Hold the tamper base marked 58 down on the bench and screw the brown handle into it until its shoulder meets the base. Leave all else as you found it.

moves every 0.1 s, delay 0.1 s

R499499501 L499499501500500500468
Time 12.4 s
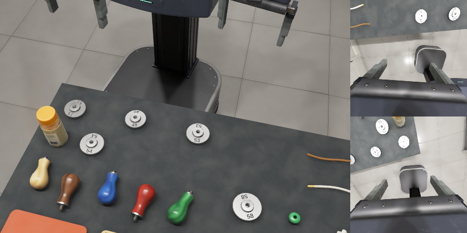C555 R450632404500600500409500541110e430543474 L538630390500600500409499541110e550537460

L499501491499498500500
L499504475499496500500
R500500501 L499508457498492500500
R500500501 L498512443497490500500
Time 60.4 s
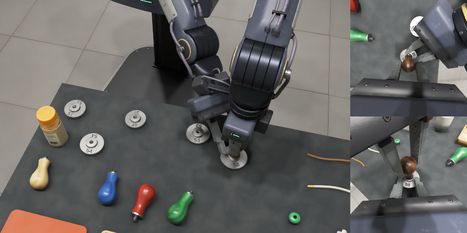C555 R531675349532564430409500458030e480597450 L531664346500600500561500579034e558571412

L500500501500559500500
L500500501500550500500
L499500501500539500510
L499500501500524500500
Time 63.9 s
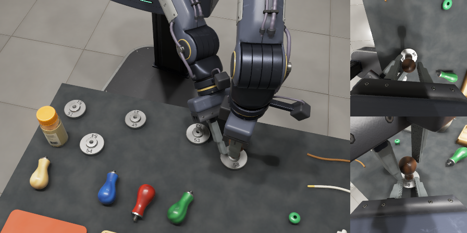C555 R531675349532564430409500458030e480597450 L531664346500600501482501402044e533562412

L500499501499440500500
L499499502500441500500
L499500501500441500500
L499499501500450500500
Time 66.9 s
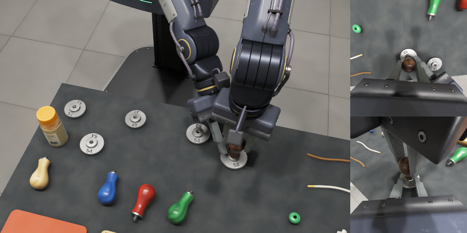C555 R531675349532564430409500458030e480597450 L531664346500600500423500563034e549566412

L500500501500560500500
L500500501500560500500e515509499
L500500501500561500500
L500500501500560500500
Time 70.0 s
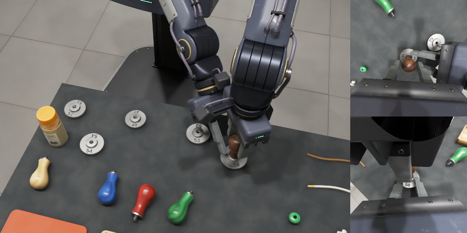C555 R531675349532564430409500458030e480597450 L531665346500600500450500587044e550567412

L500499501500440500500
L500499501500440500500
L499499501500439500500
L500499501499440500500e489496499
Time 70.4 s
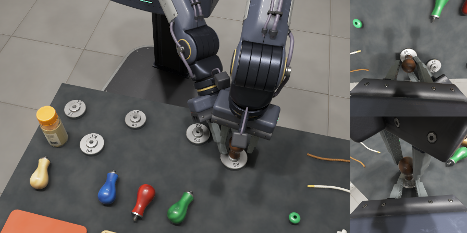C555 R531675349532564430409500458030e480597450 L531665346500600500401500516044e544564412

L500499501500440500500
L500499501500440500500
L499499501500439500500
L499499502500440500500
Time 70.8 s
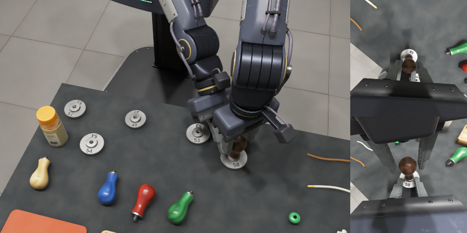C555 R531675349532564430409500458030e480597450 L531665346500600500425500434044e538563412

L500499501499439500500
L500499501499439500500
L499499501500441500500
L499499501500440500500e487501498
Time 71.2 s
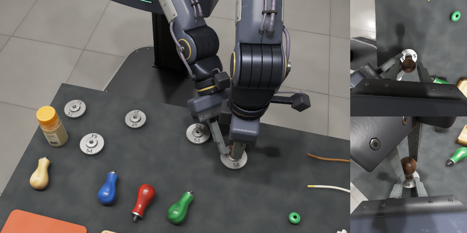C555 R531675349532564430409500458030e480597450 L531665347500600500505500400044e531561411

L499499501500441500500
L500499501499441500500
L500499501499449500500
L500499501500460500477
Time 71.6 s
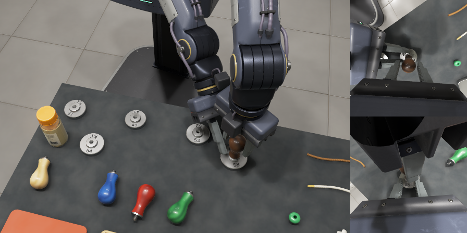C555 R531675349532564430409500458030e480597450 L531665346500600500583500444044e525561411

L500499501500476500500
L499499501500490500500
L499499501500497500500
hold
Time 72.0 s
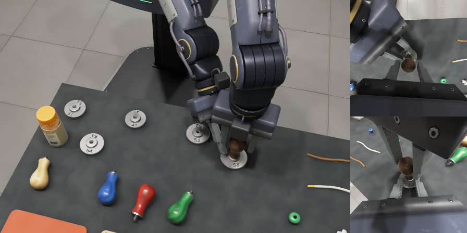C555 R531675349532564430409500458030e480597450 L531665346500600500594500465044e523562411

L500499501
hold
hold
hold
L500500502500519500500
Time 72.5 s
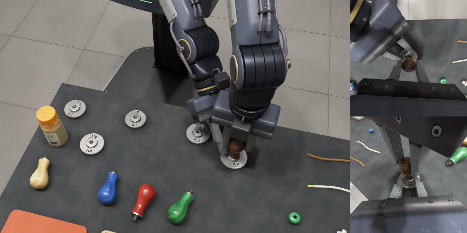C555 R531675349532564430409500458030e480597450 L531665346500600500594500465034e523562411

L500500502500540500500
L500500502500553500500
L500500501500557500500
L500500501500560500500
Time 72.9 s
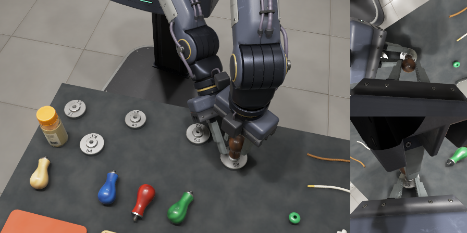C555 R531675349532564430409500458030e480597450 L531665346500600500550500413034e529561411

L500500501500561500500
L500500501500561500500
L500500501500559500500e519503500
L500500501500561500500
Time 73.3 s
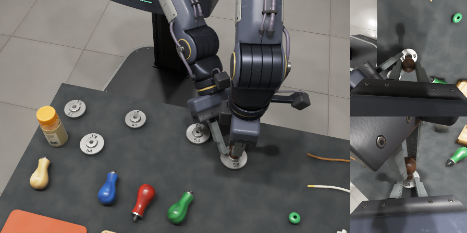C555 R531675349532564430409500458030e480597450 L531665346500600500464500407034e536562412

L500500501500561500500
L500500501500560500500
L500500501500559500500
L500500501500560499500
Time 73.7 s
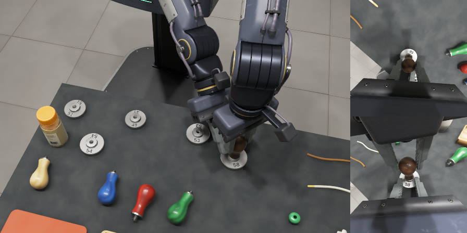C555 R531675349532564430409500458030e480597450 L531665346500600500405500469034e542563412

L500500501500560499500
L500500501500561499500
L500500501500560499500
L500500501500560499500e515509499
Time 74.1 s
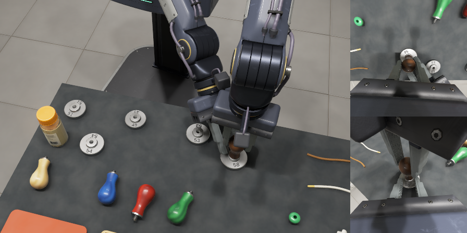C555 R531675349532564430409500458030e480597450 L531665346500600500416500554034e548565412

L500500501500560499500
L499500501500561500500
L499500501500561500500
L499500501500560500500
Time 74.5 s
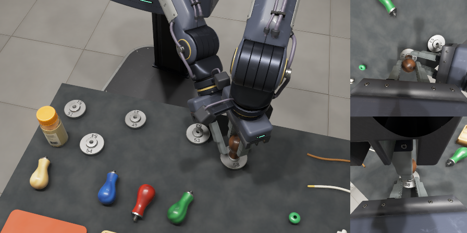C555 R531675349532564430409500458030e480597450 L531665346500600500489500599034e554569412

L499500501500560500500
L499500501500560500500
L499500501500560500500
L499500501500561500500
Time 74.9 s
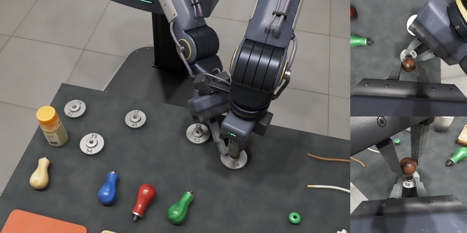C555 R531675349532564430409500458030e480597450 L531665346500600500569500572034e558572412

L499500501500560500500e512511499
L499500501500550500500
L499500501500539500510
L499500501500525500500
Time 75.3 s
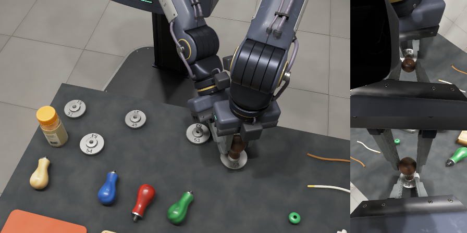C555 R531675349532564430409500458030e480597450 L531665346500600500600500505034e562575412

L500500501500511500500
L500500501
hold
hold
hold
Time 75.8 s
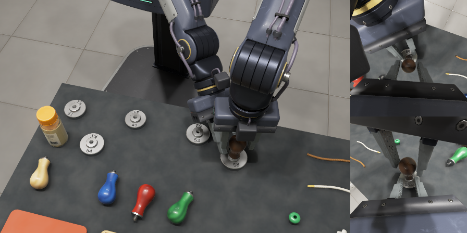C555 R531675349532564430409500458030e480597450 L531665346500600500600500496044e562576412

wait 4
L500499501500482500500
R497510503 L500499501500462500500
R497511503 L499499501500450500500
L499499501500445500500
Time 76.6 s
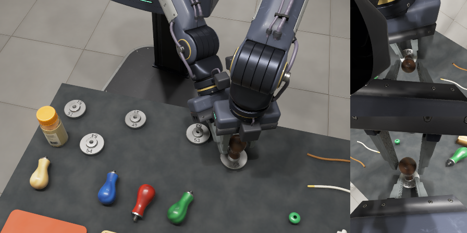C555 R531675349532564430409500458030e480597450 L531665346500600500595500531044e560573412

R497512504503501502500 L500499501499443500500e492494500
R497513504 L500499501499443500500
L500499501500441500500
R496514504503500501500 L499498501500441500500
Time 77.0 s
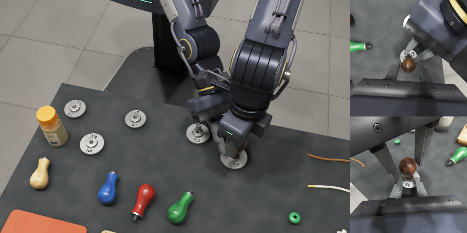C555 R531675349532564430409500459030e480598450 L531665347500600500531500595044e556570412

R496515504 L500499501500443500500
L500499501500442500500
R497516504 L500499500500443500500
R497516504504500502500 L499499500500443500500e491496499
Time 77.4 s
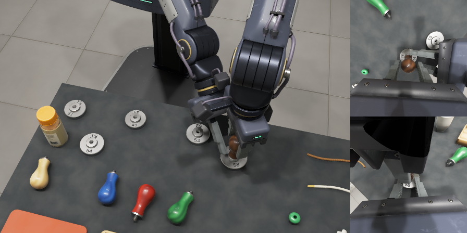C555 R531675349532564430409500458030e480598450 L531665347500600500459500591044e550567412

L500499501500441500500
L500499501500441500500
L499499501499443500500
L500499501499443500500
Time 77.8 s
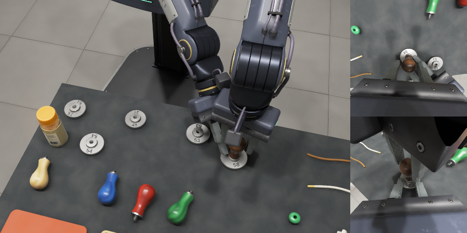C555 R531675349532564430409500458030e480598449 L531665346500600500404500528044e546565412

L500499501500443500500
L500499501500441500500
L499499501500443500500
L500499501500443500500
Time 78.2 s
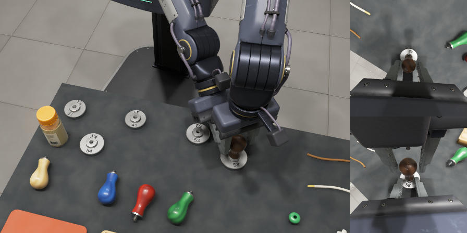C555 R531675349532564430409500458030e480598449 L531665347501600500416501446044e539563411

L500499500499443500500
L500499500499442500500
L499499501500443500500e489499499
L500500501500442500500
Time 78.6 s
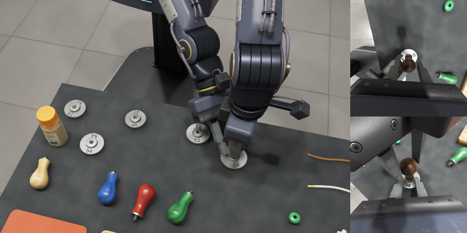C555 R531675349532564430409500458030e480598449 L531665346500600500484500401044e533562411

L500500501499443500500
L499499501499444500500
L499499501500451500500
L500499501500461500477
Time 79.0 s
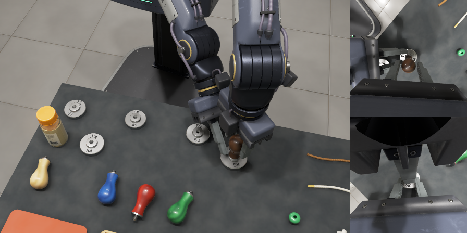C555 R531675349532564430409500458030e480598449 L531665347500600500561500421044e527562411

L500499501500476500500
L500499501500489500500
hold
hold
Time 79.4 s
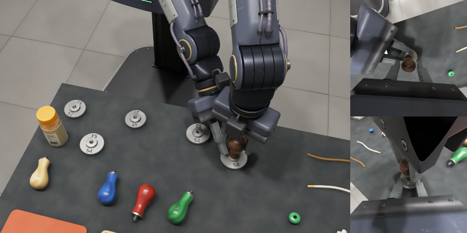C555 R531675349532564430409500458030e480598449 L531665347500600501583500444035e525562411

hold
hold
L499500501500518500500
L499500501500537500500
L499500501500548500500
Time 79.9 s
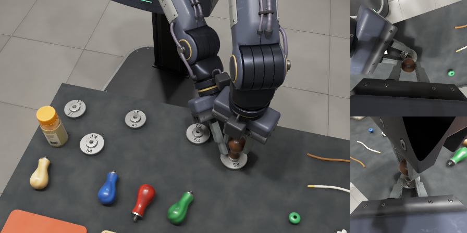C555 R531675349532564430409500458030e480598449 L531665347500600501572500430034e527562411

L499500501500552500500
L499500501500556500500
L499500501500556500500
L499500501500555500500e518503501
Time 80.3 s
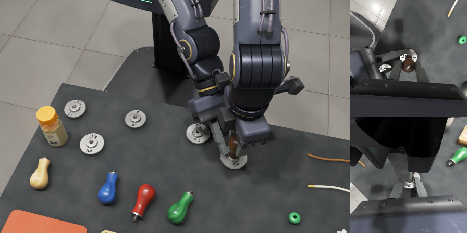C555 R531675349532564430409500458030e480598449 L531665346501600500502500400034e533562411

L499500501500555500500
L499500501501555500500
L499500501501556500500
L499500502501556500500
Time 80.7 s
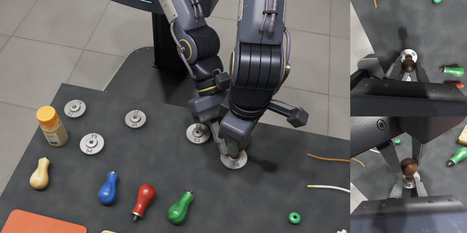C555 R531675349532564430409500458030e480598449 L531665346500600500429500429034e540563412

L499500502501556500500
L500500502501556500500
L500500502501555500500
L500500502501556499500
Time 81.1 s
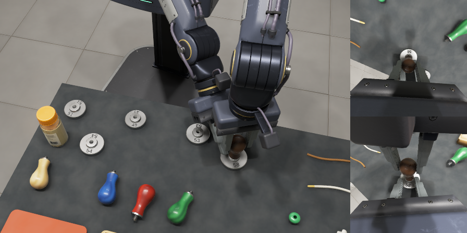C555 R531675349532564430409500458030e480598449 L531665346500600500400500503034e545565412

L500500502500556499500
L500500502500554499500
L500500501501555499500e515509499
L500501501501556499500
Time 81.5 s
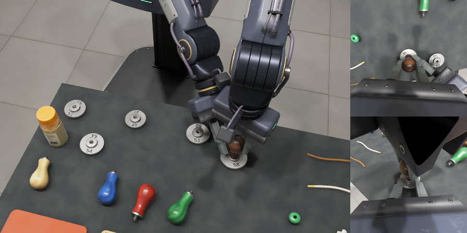C555 R531675349532564430409500458030e480598449 L531665346500600499434500575034e551567412

L500501501500555500500
L500500501500557500500
L500501501500557500500
L500501501500555500500
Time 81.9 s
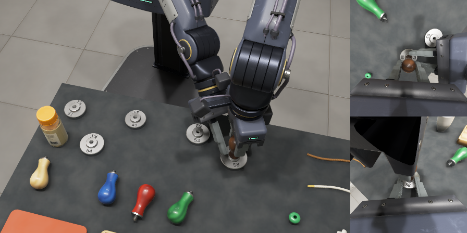C555 R531675349532564430409500458030e480598449 L531665346500600500509500600034e555570412

L500501501500555500500
L500501501500551500500
L500501501500544500500
L500501501500536500500
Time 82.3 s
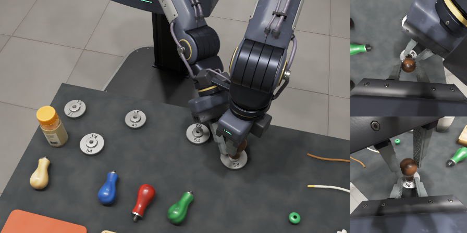C555 R531675349532564430409500458030e480598449 L531665347500600500576500565034e559573412

L500501501500527500500
L500501501500520500500
L500501501500514500500
L500501501500508500500
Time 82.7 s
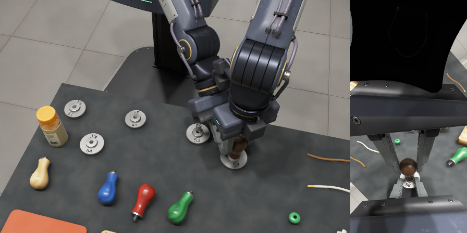C555 R531675349532564430409500458030e480598449 L531665346499600500594500534034e560574412

hold
hold
hold
R497507503502500501500
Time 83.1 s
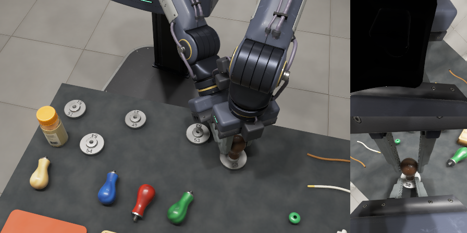C555 R531675349532564430409500458030e480598449 L531665346499600500595501530034e560574412

R498498504500500500500
R496488510
R493476516500500500540 L501500500
R489466524 L501495497
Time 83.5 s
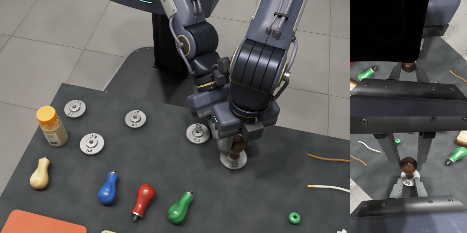C555 R529671352532564430409500458030e480590452 L531665346499600500596501529034e560574412

R486463530500500500540 L501490491
R486462532500500500540 L501487483
R486464530500500500540 L503488475
R489472523501500500540 L504493472
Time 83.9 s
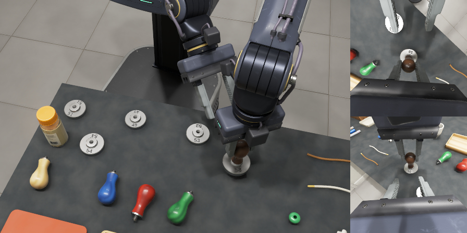C555 R524655365532564430409500458064e478570462 L532661339499600501595500530034e558577409

R492480516500500500540 L504496470
R496490508500500500538 L504498471
L504500472
L504503474
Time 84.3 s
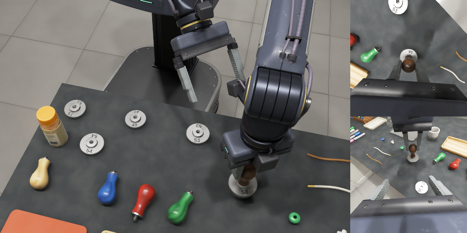C555 R522650369533564430409501458110e476565466 L534661326499600501595501530034e551586401

R499500502 L503505478
L502506486
L500506493
L500505498
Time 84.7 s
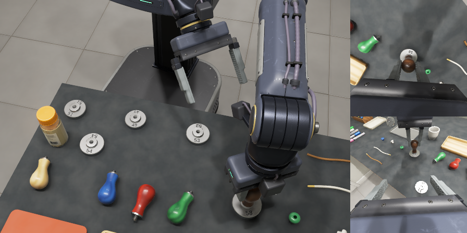C555 R522650369533564431409501458110e476564466 L535664319499600500595501530034e545595396

L500503500
hold
hold
hold
L499500502500500499514
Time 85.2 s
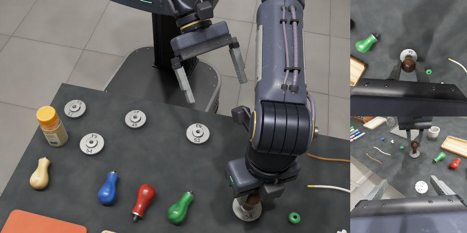C555 R522650369533564431409501458110e476564466 L535665319499600500595501530034e545596396

hold
L499500502500500500500
hold
hold
